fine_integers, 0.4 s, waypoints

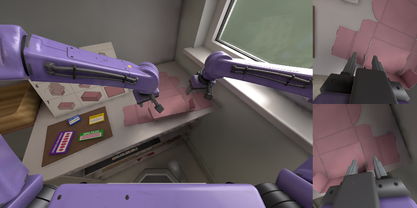R 522 -195 103, 32 10 -94, 15 -99 -5, 47. L 448 49 106, 33 8 -94, 41 -91 6, 47. Base. Head 0 52. Camera 122 -1 499, 62 0 -78, 0 -100 0
52196,-19474,10271,-30134,-2109,-5076,4668,44791,4888,10582,-30108,-6647,-5416,4682,0,0,0,1,9013

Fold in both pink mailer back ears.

62341,-18728,5948,-30376,-4141,-499,5968,53666,10169,6100,-31724,-4911,-937,5982,0,0,3,8,9005
